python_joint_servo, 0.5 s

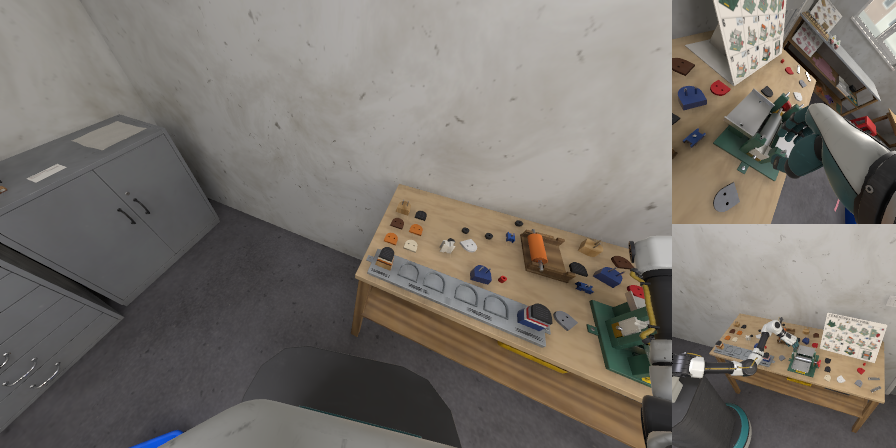R joints 24 51 73 8 -97 81, 391 -689 182, 1 -2 -100, -19 -98 2, 30, tips 15 24 124, 21 69 125, 4 69 126, -13 70 121, -27 72 110. Torso joints 388. Base. Camera 75 8 687, 64 13 -76, 19 -98 -1
arm.servo_j([0.423, 0.882, 1.268, 0.136, -1.688, 1.416])
arm.gripper.move(0.030)
arm.move_thumb(0.015, 0.024, 0.124)
arm.move_index(0.021, 0.069, 0.125)
arm.move_middle(0.004, 0.069, 0.126)
arm.move_ring(-0.013, 0.070, 0.121)
arm.move_little(-0.027, 0.072, 0.110)
torso.move(0.388)
base.move(0.000, 0.000, 0.000)

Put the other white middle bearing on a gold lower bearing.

arm.servo_j([0.318, 0.807, 1.521, 0.149, -1.642, 1.244])
